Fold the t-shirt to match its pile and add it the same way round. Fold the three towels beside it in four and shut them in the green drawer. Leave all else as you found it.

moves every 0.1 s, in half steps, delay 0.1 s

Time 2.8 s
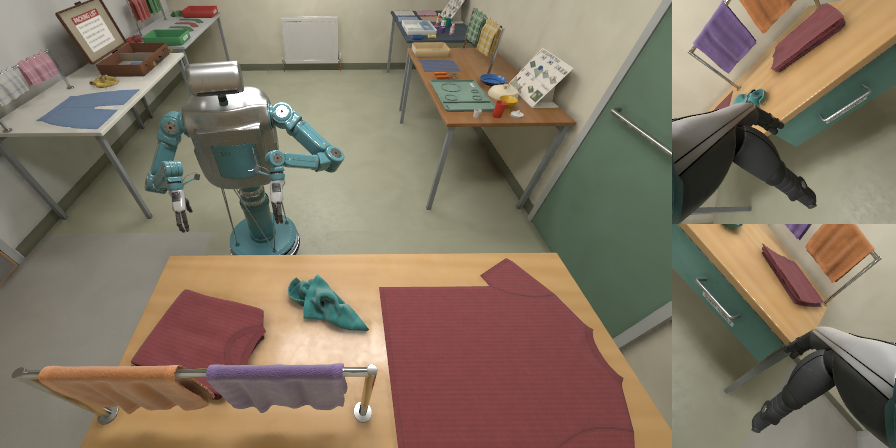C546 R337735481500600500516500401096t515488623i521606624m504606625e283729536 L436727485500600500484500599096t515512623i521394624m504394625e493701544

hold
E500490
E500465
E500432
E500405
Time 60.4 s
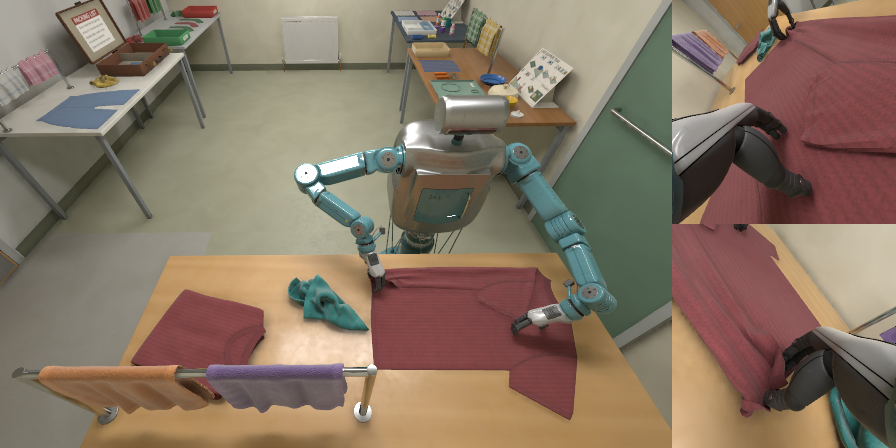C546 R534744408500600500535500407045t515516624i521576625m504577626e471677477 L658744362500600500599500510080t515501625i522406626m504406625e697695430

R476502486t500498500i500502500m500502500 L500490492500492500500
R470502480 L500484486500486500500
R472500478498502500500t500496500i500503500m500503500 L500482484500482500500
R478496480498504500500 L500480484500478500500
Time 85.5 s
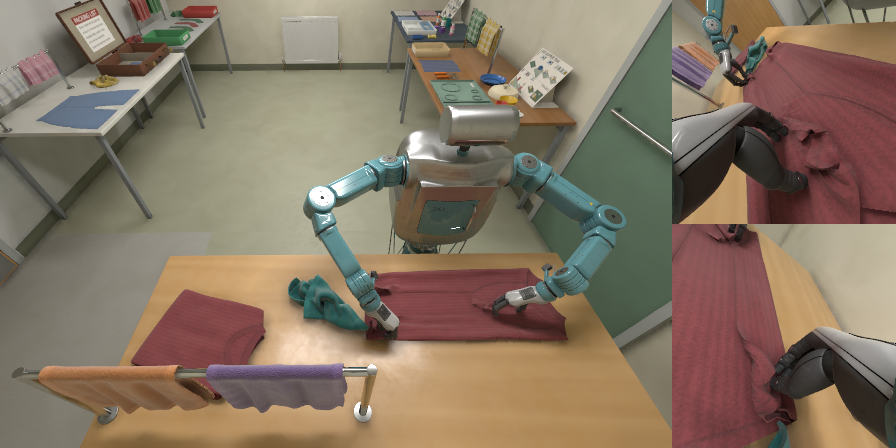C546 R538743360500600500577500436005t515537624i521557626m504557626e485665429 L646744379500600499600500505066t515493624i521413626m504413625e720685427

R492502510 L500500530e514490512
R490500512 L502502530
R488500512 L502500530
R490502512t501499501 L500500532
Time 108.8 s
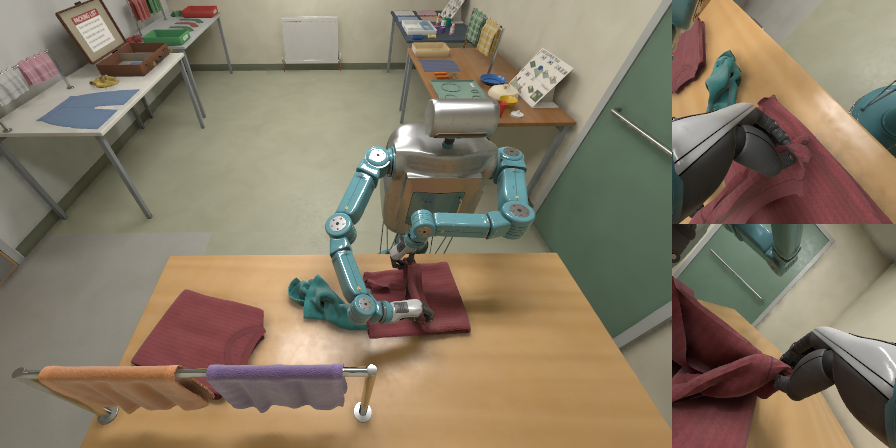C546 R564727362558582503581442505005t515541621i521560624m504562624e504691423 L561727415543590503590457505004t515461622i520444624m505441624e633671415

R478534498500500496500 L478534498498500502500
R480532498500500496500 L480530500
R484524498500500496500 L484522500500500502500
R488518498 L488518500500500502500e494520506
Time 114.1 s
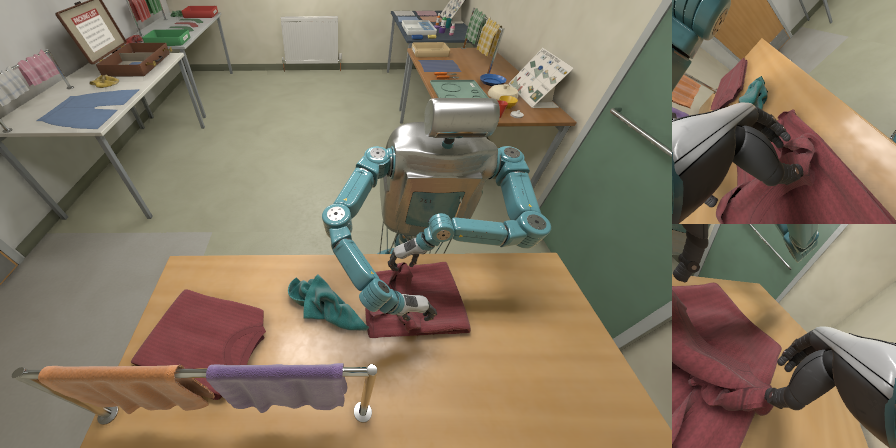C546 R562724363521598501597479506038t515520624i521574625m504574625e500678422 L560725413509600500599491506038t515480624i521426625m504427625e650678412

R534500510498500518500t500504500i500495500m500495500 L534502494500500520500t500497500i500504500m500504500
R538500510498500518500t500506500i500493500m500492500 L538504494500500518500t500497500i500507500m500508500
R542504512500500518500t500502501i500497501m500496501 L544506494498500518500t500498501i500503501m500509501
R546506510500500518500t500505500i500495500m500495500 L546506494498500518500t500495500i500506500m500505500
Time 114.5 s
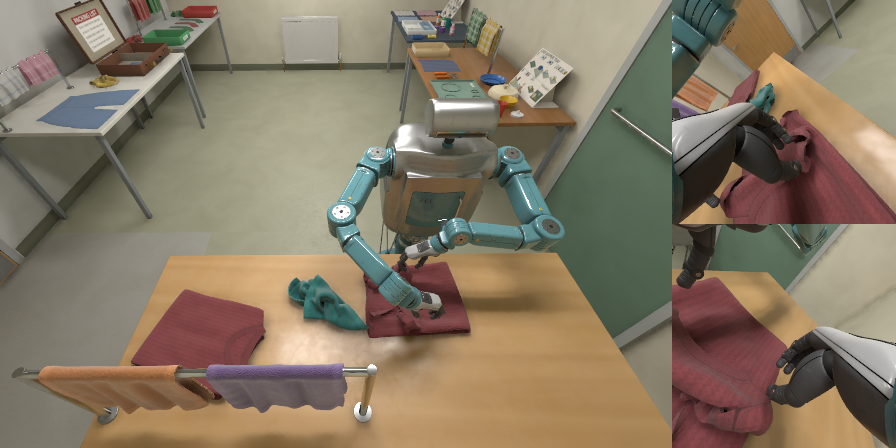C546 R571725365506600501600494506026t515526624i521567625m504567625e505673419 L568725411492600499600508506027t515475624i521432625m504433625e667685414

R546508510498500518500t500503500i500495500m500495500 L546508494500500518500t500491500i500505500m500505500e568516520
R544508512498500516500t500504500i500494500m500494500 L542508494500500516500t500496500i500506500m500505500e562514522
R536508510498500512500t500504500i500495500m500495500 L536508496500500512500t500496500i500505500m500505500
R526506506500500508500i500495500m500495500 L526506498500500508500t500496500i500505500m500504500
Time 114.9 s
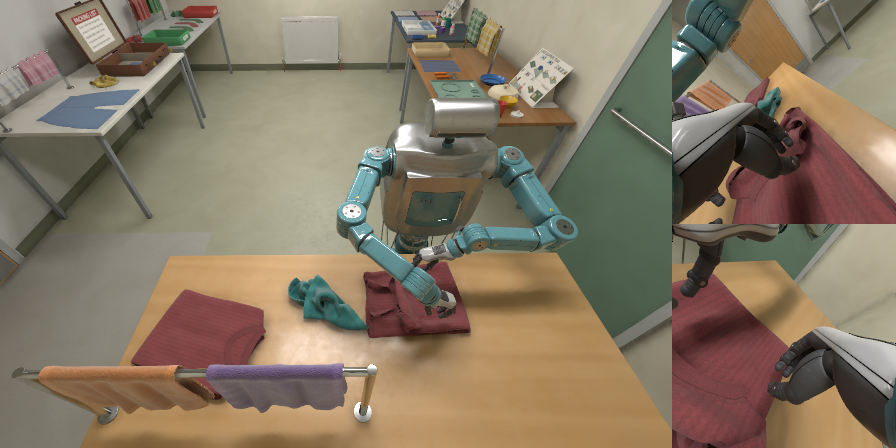C546 R579726368494600500600506506016t515530624i521562626m504561626e512670416 L576727410481598499598519506015t515469624i521438626m504439625e681688419

R512504502500500504500t500504500 L514504498t500498499i500502499m500501499
Rt500501500m500499500 Lt500492498i500505498m500503499
R500500500t500506499i500495499m500498499 Lt499500500i500501500m500501500
Rt500501500i500500499m500500499 Lt500495499i500504500m500502500
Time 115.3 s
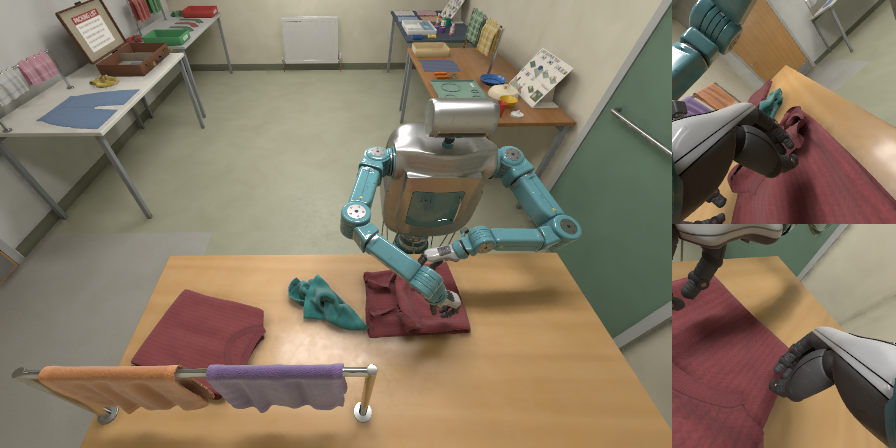C546 R581727368492600500599508506009t515534624i521557625m504558625e513670415 L578727410479598499598521506006t515463623i521443624m504442625e683689420

Rt500502499i500499499m500499499 Lt501491497i499507498m500503499
Rt500500501i500502500m500501500 Lt500501501i500499501m500499501
R500502500 L502502500i500496501
R504508500 L506508500m500498501
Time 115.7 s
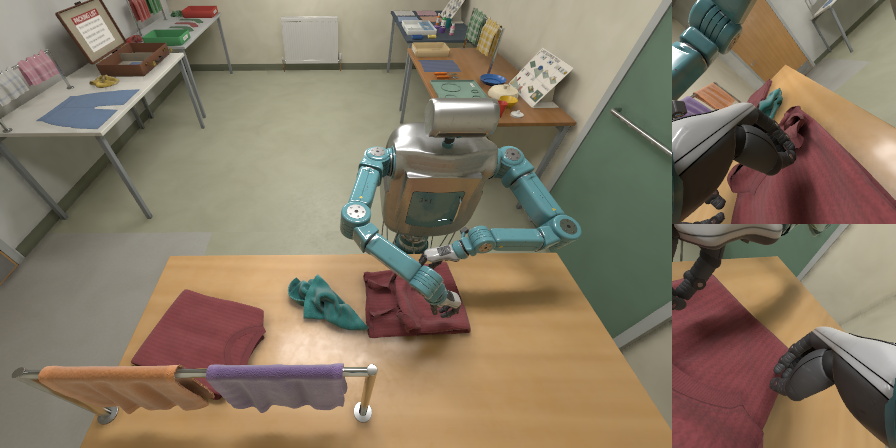C546 R581727368492600500599508506007t515535624i521557625m504558625e513670415 L578727410479598499598521506002t516461623i521445625m504443625e683689420

R508514500i500501501 L512514502i500498500
R510520498 L514520502
R508522498 L512522502
R506524500 L510524502
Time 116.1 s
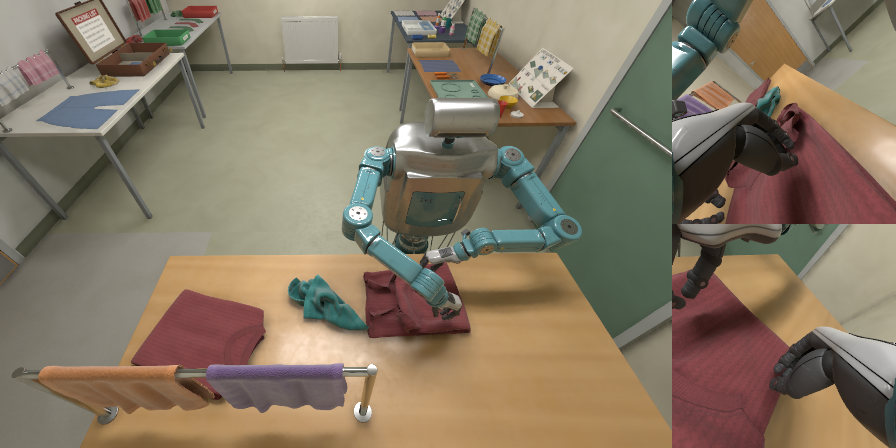C546 R583731368492600500599508506008t515535625i521558626m504558625e515672415 L581731410479598499598521506008t515465624i521442625m504442625e685691422

R504526498 L506526502500502500500
R504526498500500502500 L504526502
R500526498 L500526502
R498528498 L496526502
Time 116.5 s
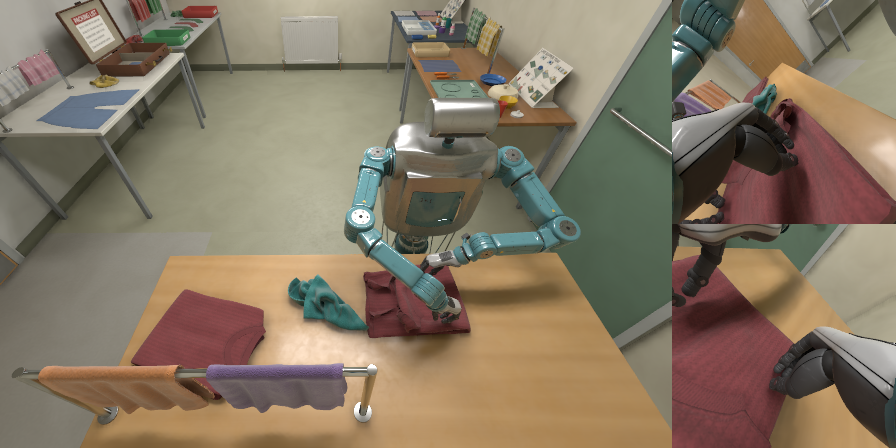C546 R583736367491600500599509506008t515535625i521558626m504558625e516674414 L582736411479598499598521506008t515465625i521442625m504442625e686693423

R492526498 L490524502
R486522498 L486520502
R482514496 L482514504
R482506496 L480506502
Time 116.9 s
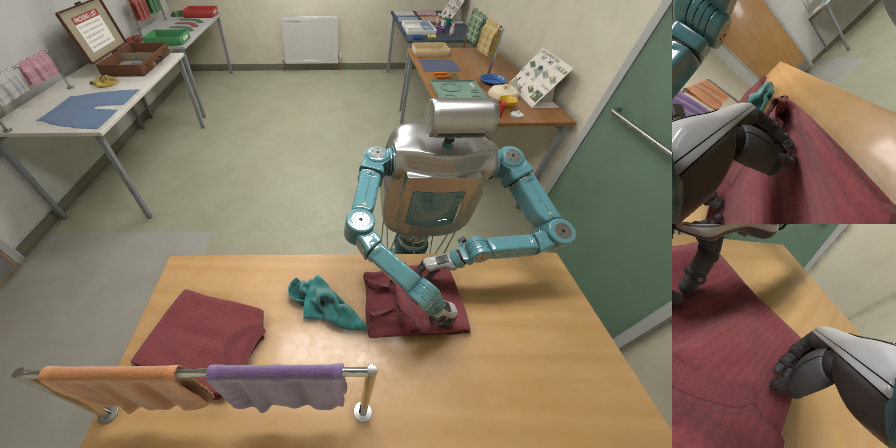C546 R581741367491600500599509506008t515535625i521558626m504558625e516678415 L579741411479598499598521505008t515465625i521442625m504442625e683697423

R480502498 L478500502
R476500498 L476500500
R474500498 L474500500
R472500498 L474500500
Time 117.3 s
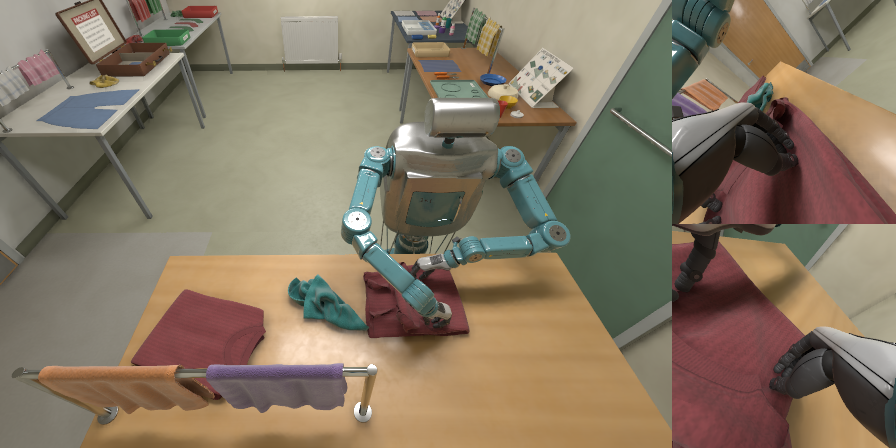C546 R576741366491600500599509506008t515536625i521558626m504559625e513678416 L574741411479598499598521505008t515465625i521442625m504442625e679698422

R472500498 L474500500
R470500498 L472500500
R470502496t499499499 L470500500
R468502496 L468500500
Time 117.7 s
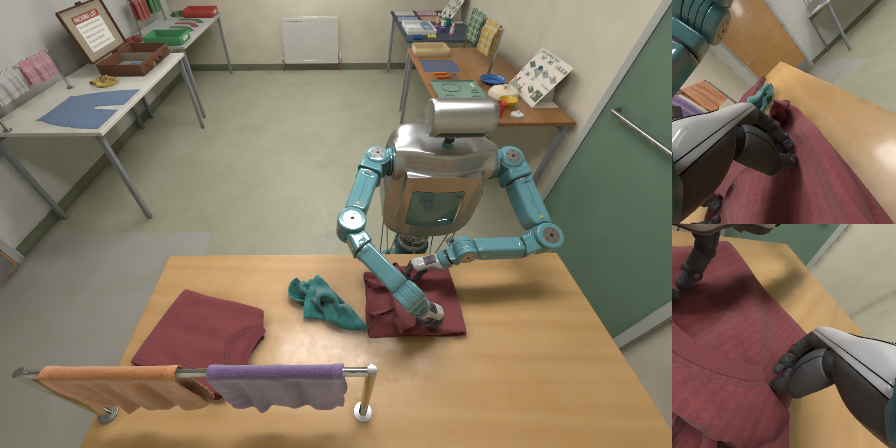C546 R570741366491600500599509506008t515536625i521558626m504559625e509678417 L568741411479598499598521505008t515465625i521442625m504442625e673698420

R468500498 L470500498
R468500498 L470500498
R470500498 L470500500
R470500496t500499501 L470500500
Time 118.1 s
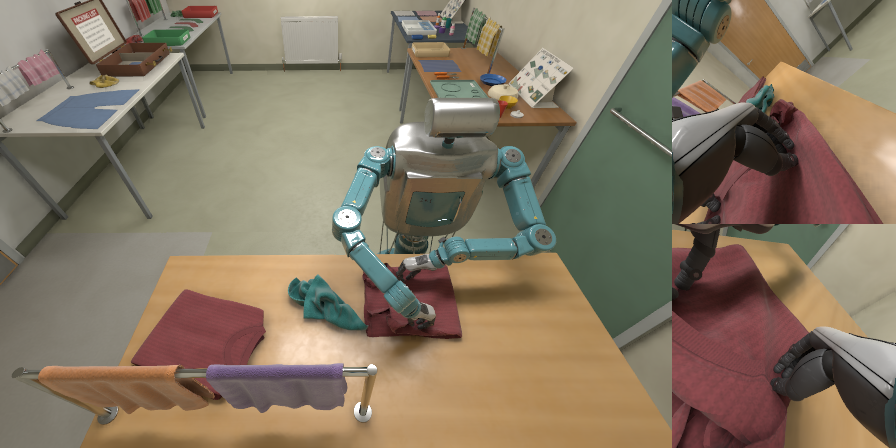C546 R564741365491600500599509506008t515536624i521558626m504559625e507678418 L562741411479598499598521505008t515465625i521442625m504442625e668699420

R470500496 L470500498
R470500498 L472500498e474496496
R470502498 L472500500e474496496
R472502496 L470500500500500502500e474498498
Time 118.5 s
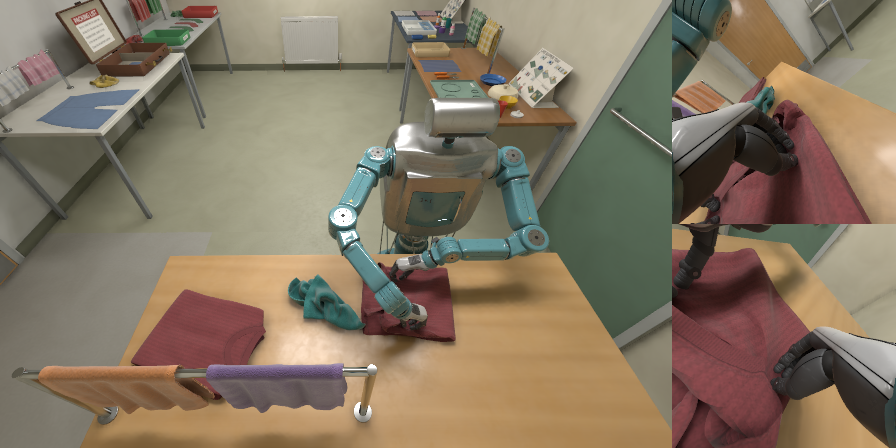C546 R557741365491600500599509506008t515536624i521558626m504559625e503678420 L556741411479598499598521505008t515465625i521442625m504442625e661699419

R470500496 L470500498
R468500496 L470500498
R468502498 L470500498498500502500
R470500496 L470500498
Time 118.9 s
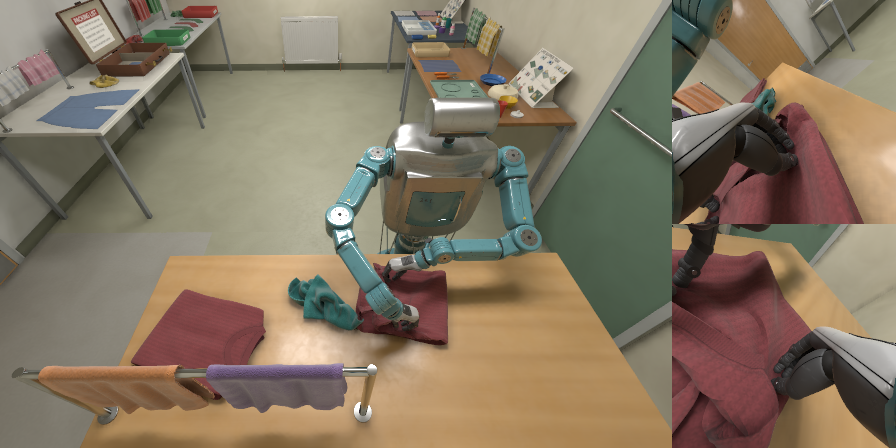C546 R551741364491600500599509506008t515536624i521558626m504559625e501678421 L549741411478598499597522505008t515465625i521442625m504442625e655698418

R470500496 L470500498
R470500496t500498500 L470500500500498502500
R470502498 L470500500
R472500498 L472500498500500502500
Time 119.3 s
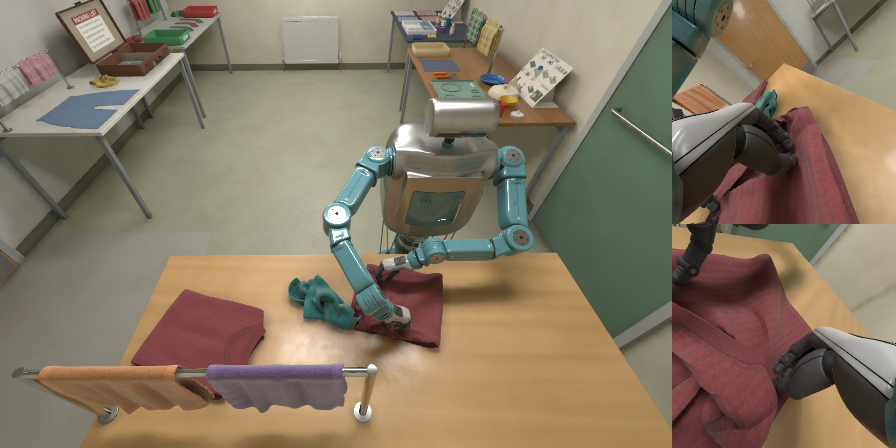C546 R543741363491600500599509506008t515535624i521558626m504559625e498678423 L542741410477597498597523506008t515465625i521442625m504442625e648699419

R472500498 L472500498
R474502496 L474500498
R476502496 L478500498500500502500
R480500498 L480500498
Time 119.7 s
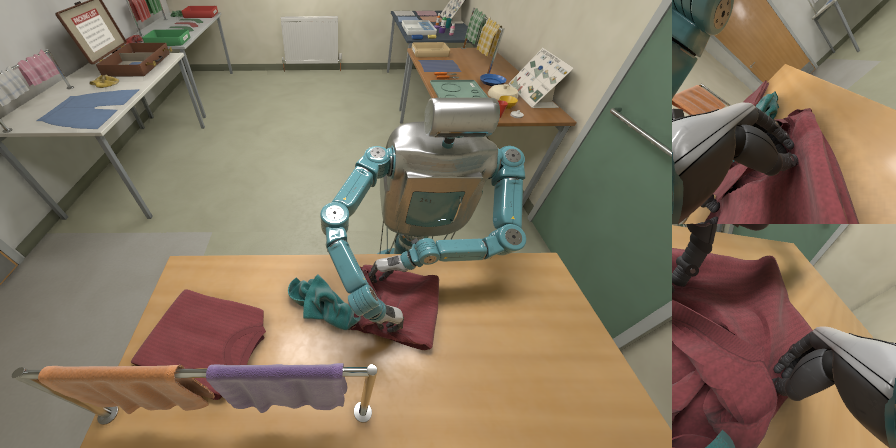C546 R538742362491600500599509506009t515535624i521558626m504559625e497678423 L536741410476597499597524506008t515465625i521442625m504442625e642699420

R482498498t500499501 L482498498500500502500
R482492498 L482492500
R482484498 L484486498500500502500
R484478498 L486480498500500504500
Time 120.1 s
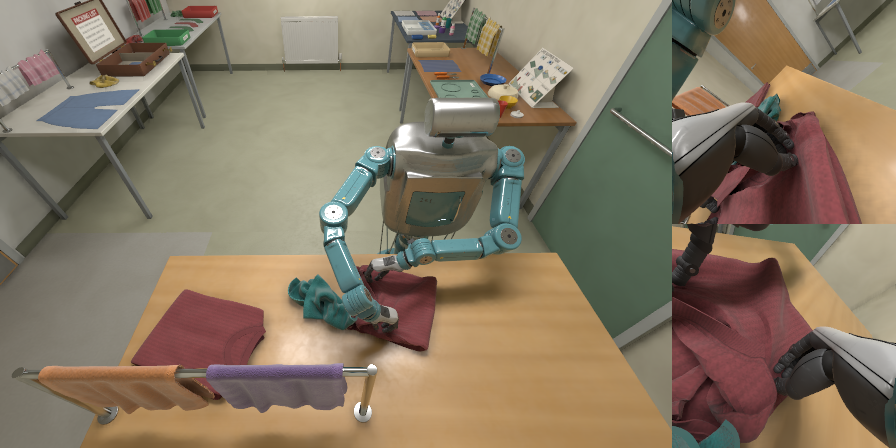C546 R534740362491600500599509506009t515535625i521558626m504559625e496677424 L532740410475597499597525505008t515465625i521442625m504442625e639698420

R486474498t501500500 L488476498e494484494
R490472498t500501500 L490474498498500502500e494478492
R494476500t500501499 L492478500498500502500e496478492
R496482500 L494484500500500502500e498480492
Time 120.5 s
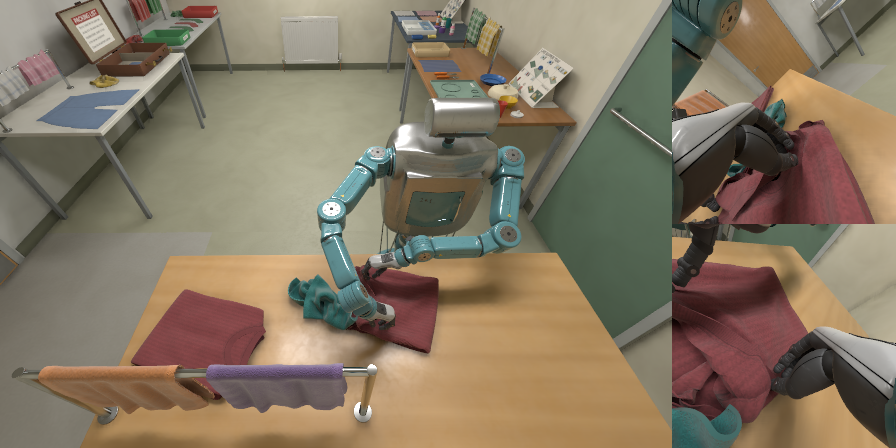C546 R531734362491600500599509506009t515535625i521558626m504559625e495675424 L530734409473596498596527505008t515465625i521442625m504442625e638694419

R496488498 L496490500e498484494
hold
hold
hold
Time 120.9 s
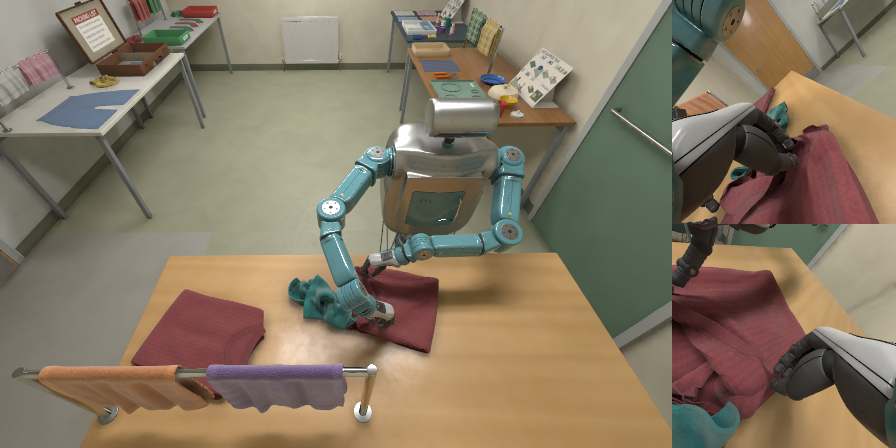C546 R531733362491600500599509506008t515535624i521558626m504559625e494674424 L530733409473596498596527505008t515465625i521442625m504442625e637692418

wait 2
R500494500500500498500 L510492498t500501500i500499500m500499500
R502488500500502496500 L520482494500500496500t500502500i500498500m500497500
R502482500500504494500 L532470490500500494500t500503500i500497500
R502478500500504492500 L540464488502500492500
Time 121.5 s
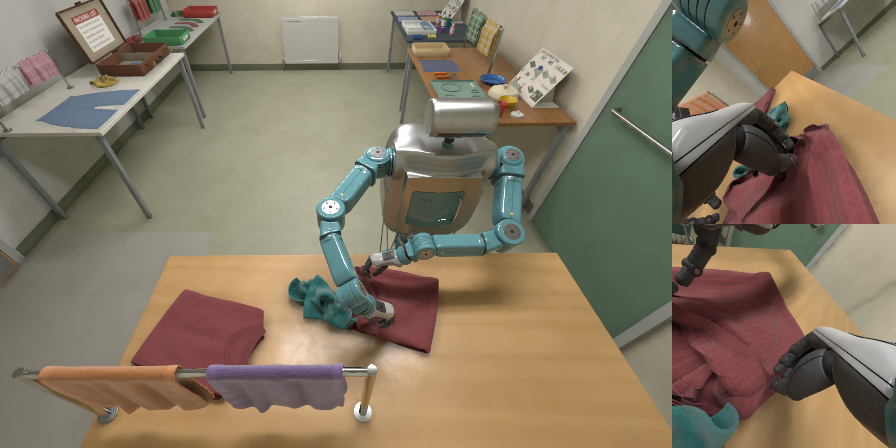C546 R531732362493600500600507506008t515535624i521558626m504559625e494674424 L532731409474596498596526505010t515465625i521441625m504441625e639691417

R502476498500504492500 L548466486502498490500t500504500i500496500m500497500
R504478498500506492500 L552470484500500488500t500502500i500498500
R504480498500508494500 L552480482500500490500t500505500i500495500m500494500
R504484498500510496500 L552492482502500492500t500502500i500498500m500498500
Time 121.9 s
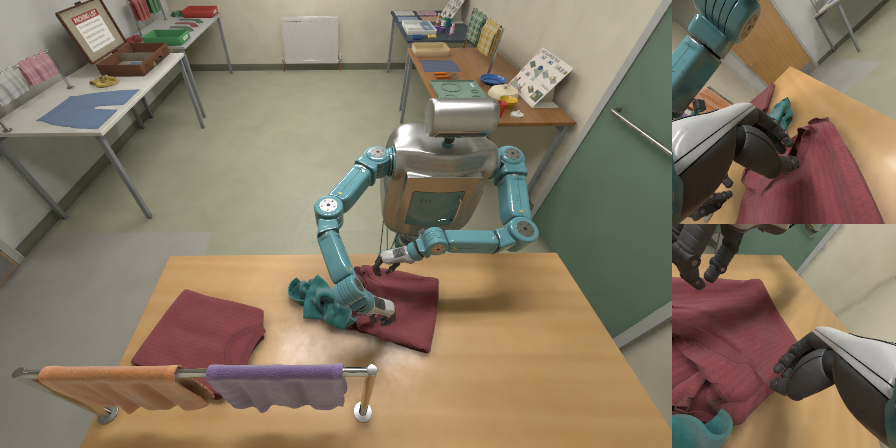C546 R532727361498600500600502502008t515535624i521558626m504559625e492673425 L542724406480598498598520506017t515469625i521437625m504437625e646685414

R504486498500512498500 L552500480502500492500t500507500i500493500m500493500
R506488498500512500500 L552500480500500492500t500502500i500498500m500499500e540486496
R506488498500514500500 L552500480500500492500t500507500i500494500m500493500e540486496
R504490496500514500500 L552500478500500494500t500502500i500499500m500499500e538490498
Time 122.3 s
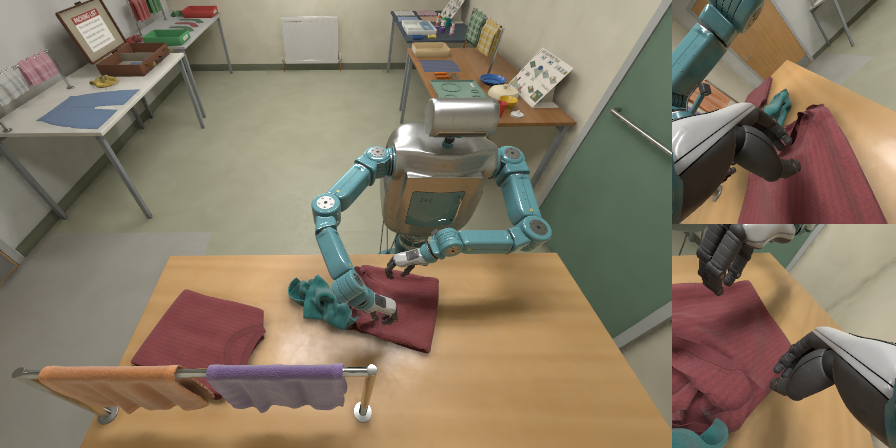C546 R533724361500600500600500494008t515535624i521558626m504559625e490671427 L553723402486599499599514506028t515474625i521432625m504432625e655683413

R502490496500514500500 L552502476502500494500t500507500i500494500m500493500
R506490496500512500500 L552500476502500492500t501502500i500498500m500499500
R506492498500512500500 L552500476500500492500t501507500i500493500m500494500
R504492498500514498500 L552500476500500494500t500501500i500499500m500499500
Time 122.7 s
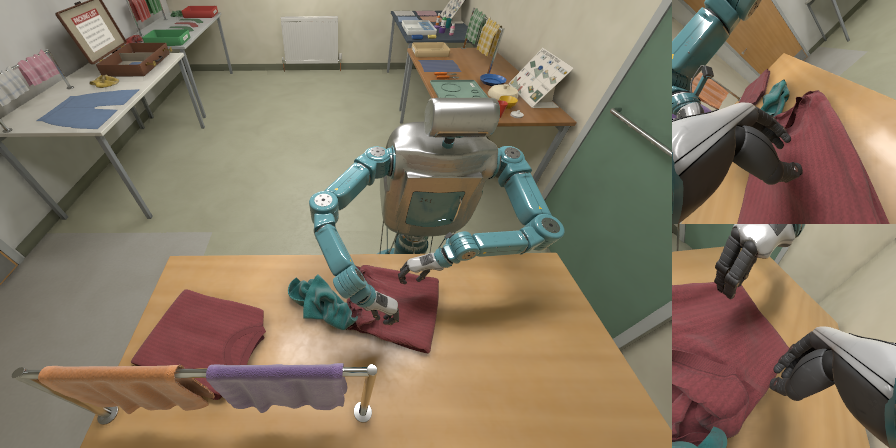C546 R534721360500600500599500484008t515535624i521558626m504559625e489670428 L565723397491600500599509506037t515479625i521427625m504427625e663681413

R504492496500514498500 L552502474500500492500t500507500i500494500m500493500
R506494496500512500500 L550500474502500492500t500502500i500499500m500498500
R506498496500512500500 L548500474502500494500t500507500i500493500m500493500
R504498496500512500500 L544500476500500494500t500501500i500498500m500499500
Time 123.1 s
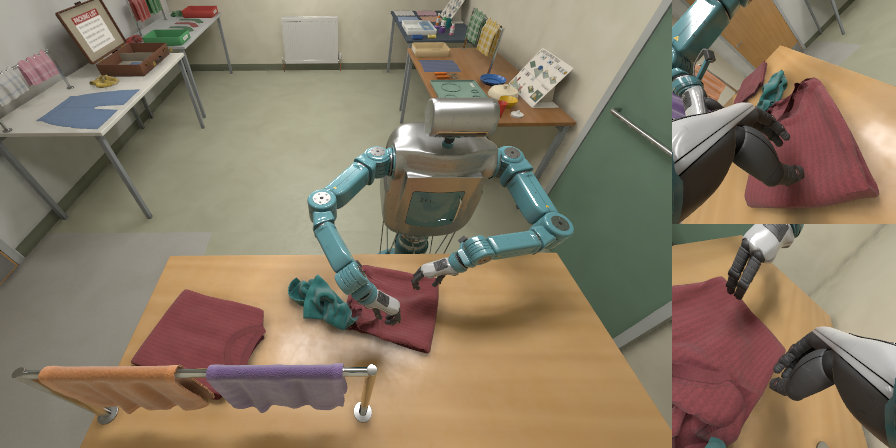C546 R535720359500600500597500474008t515535624i521558626m504559625e487669429 L576723391496600500600504506047t515484625i521423625m504422626e670680414

R502498498500510500500 L534500482t500506500i500493500m500494500
R502500500500506500500 L524500486500500496500t500509500i500491500m500491500
L512502492t500509500
R500500498 L504500496
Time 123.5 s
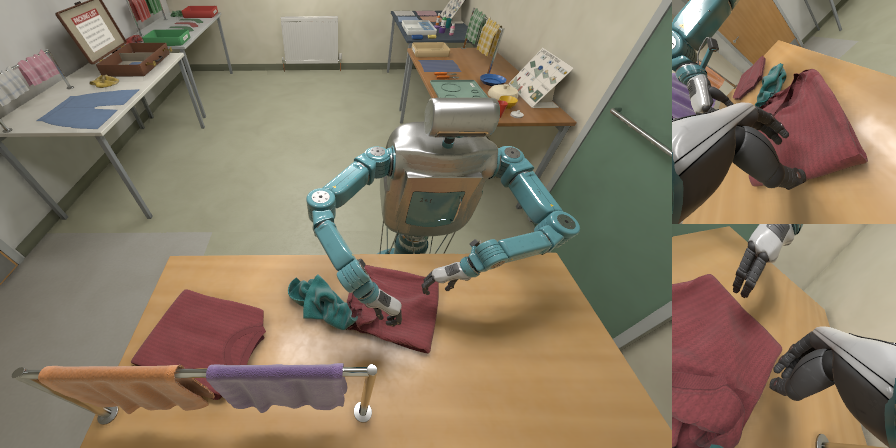C546 R536720359500600500594500467008t515535624i521558626m504559625e486669430 L584723387499600500600501506059t515489625i521416625m504416626e674680415

hold
hold
L488500498500504500500t500502500i500498500m500498500
L474502496500508500500t500503500i500497500m500497500
